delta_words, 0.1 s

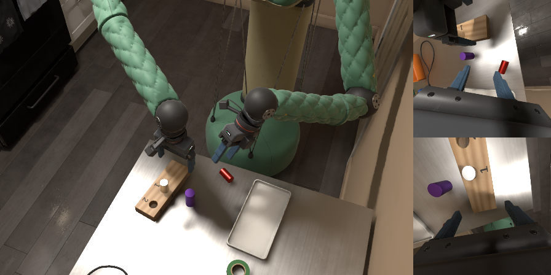R -93 1060 745, -1 100 1, -86 -1 52, 98. L 49 1008 724, -45 87 -20, 67 49 56, 53. Camera 1145, 0 79 62, 100 0 0

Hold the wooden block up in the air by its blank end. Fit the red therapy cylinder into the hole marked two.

R right 0 tipaway 0 L right 9 down 31 away 13 tipaway 3 ccw 2 tipright 13
